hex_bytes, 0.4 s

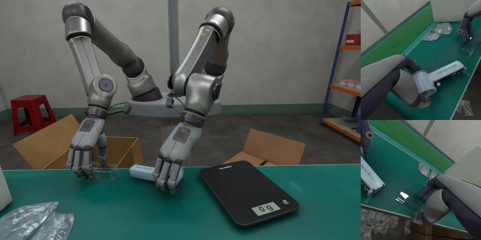R -259 348 534, 0 100 0, -23 0 -97, 46, tips 17 20 137, 25 83 138, 5 83 138, -15 84 134. L -34 336 477, -11 98 16, 46 -9 89, 63, tips 17 -12 137, 26 -91 138, 6 -92 138, -15 -92 134. Camera 1090, -1 35 94, 100 2 0

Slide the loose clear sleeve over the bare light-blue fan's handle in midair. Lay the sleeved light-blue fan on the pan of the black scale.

800800800800800800B068038458017F87A68008007A68008157978008008008008008008008938027B48007F785A800800858801808858800
